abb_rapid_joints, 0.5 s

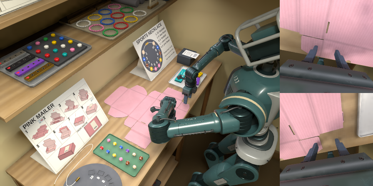R joints 78 41 -107 109 73 -70 73, 388 -157 24, -1 0 -100, 0 -100 0, 56. L joints 78 39 -107 110 72 -71 76, 385 142 24, 0 1 -100, 0 -100 -1, 56. Torso joints 423. Base. Camera 30 980 1098, 40 -63 -66, -84 -54 0
T_ROB_R: MoveAbsJ [78.3,40.9,-107.4,109.3,73.0,-70.3,73.0], vmax, fine, tool0;
T_ROB_R: g_MoveTo 56.3;
T_ROB_L: MoveAbsJ [78.0,38.7,-107.3,109.6,72.1,-70.7,75.7], vmax, fine, tool0;
T_ROB_L: g_MoveTo 56.3;
Set_torso [423.0];
Set_base [0.0,0.0,0.0];

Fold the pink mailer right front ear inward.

T_ROB_R: MoveAbsJ [77.8,40.8,-107.4,108.9,72.6,-69.8,72.8], vmax, fine, tool0;
T_ROB_R: g_MoveTo 0.0;
T_ROB_L: MoveAbsJ [77.5,38.4,-107.4,109.2,71.6,-70.3,76.0], vmax, fine, tool0;
T_ROB_L: g_MoveTo 0.0;
